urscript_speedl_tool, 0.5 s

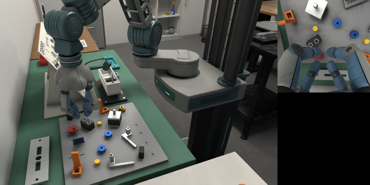R -184 397 541, 1 100 1, -41 1 -91, 25, tips 0 -22 158, 22 0 158, 0 22 157, -22 0 157. Base. Camera 1359, 0 53 85, 100 1 0

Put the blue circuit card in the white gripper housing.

speedl(in_tool([0.013, 0.076, 0.089, 0.00, 0.00, 0.00]), a=5)
rq_move(216)
set_thumb([0.000, 0.000, 0.000])
set_index([0.000, 0.000, 0.000])
set_middle([0.000, 0.000, 0.000])
set_ring([0.000, 0.000, 0.000])
set_base([0.000, 0.000, 0.000])
